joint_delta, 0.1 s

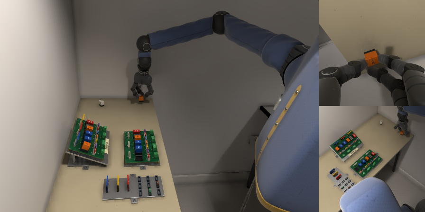R joints 101 54 -117 91 -76 -12 123, 823 -561 68, 13 -28 -95, 99 7 12, 9, tips 0 -21 175, 15 22 178, -15 0 174. Torso joints 704. Base. Camera 312 745 748, 25 -84 -47, -94 -32 7

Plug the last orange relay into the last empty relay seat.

R516490497541487536400491t500509497i500487496m500500500 T499 B500500500
